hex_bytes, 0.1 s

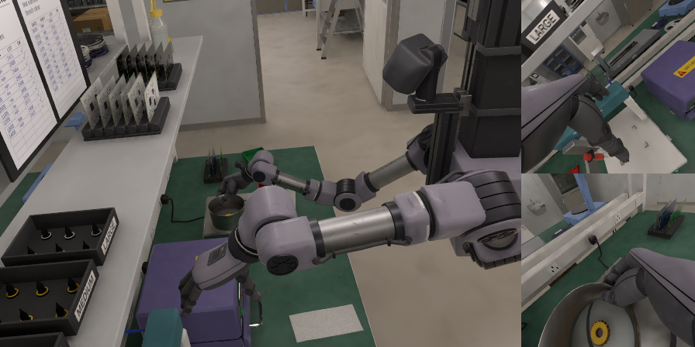R -229 926 1306, -54 67 -51, -52 22 83, 1, tips 15 38 125, 21 54 125, 5 54 126, -11 52 122, -29 52 109. L -121 601 549, 0 100 0, 100 0 -8, 96, tips 15 12 123, 26 -105 124, 5 -106 125, -16 -106 122, -40 -102 103. Base. Camera 1083, -5 53 85, 100 9 0

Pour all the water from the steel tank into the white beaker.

800800800800800800FFF80B8527D27FF7F77E88007D27F88047E780180E7EF809800800800800800800000800800800800800800800800800800800800800800800800800800
